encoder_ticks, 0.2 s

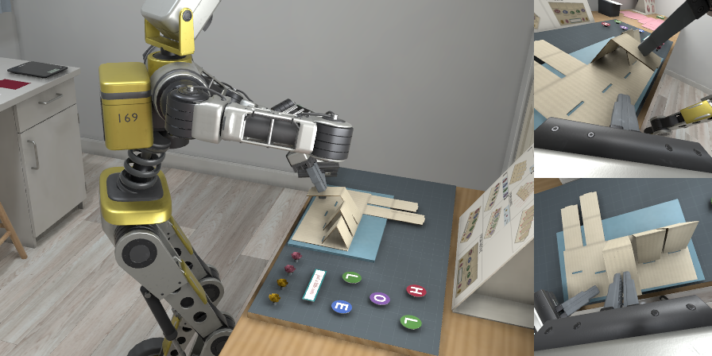R joints 84 27 -101 121 -125 100 -51, 400 -109 103, 42 -27 -87, -55 -84 0, 4. L joints 45 27 -65 78 -66 55 -80, 434 -34 40, -13 -89 -44, -99 15 -1, 0. Torso joints 390. Base. Camera -120 -1441 817, 24 86 -44, 97 -26 3
3004,2350,900,3423,626,3186,1465,4,2562,2352,1309,2938,1298,2669,1141,0,390,0,0,2048

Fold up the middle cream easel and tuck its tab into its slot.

3006,2385,890,3378,609,3135,1402,7,2561,2349,1296,2926,1282,2668,1147,0,389,0,0,2048
